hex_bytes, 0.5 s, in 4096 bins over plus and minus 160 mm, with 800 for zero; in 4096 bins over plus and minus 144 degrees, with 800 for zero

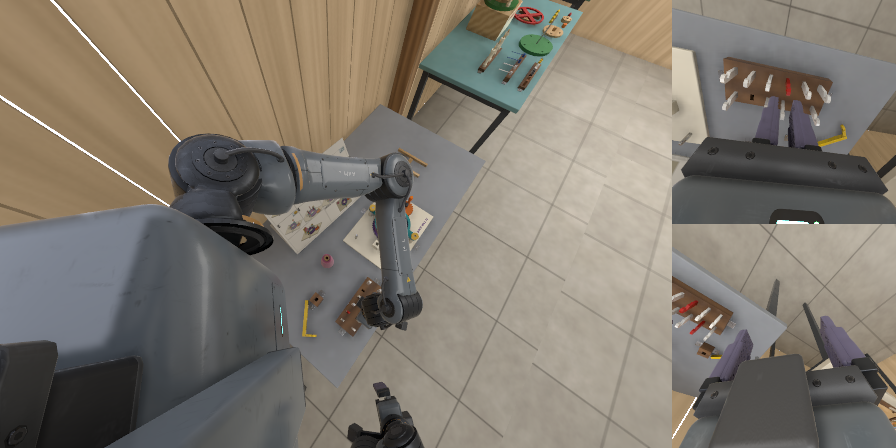R 126 734 -235, 0 100 0, 17 0 -98, 94. L 106 815 10, 0 100 0, -60 0 -80, 17. Base. Head 80 68. Camera 954, 0 93 37, 100 0 0

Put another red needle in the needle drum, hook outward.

800800800800800800000800800800800800800D097B17EB7EC800800
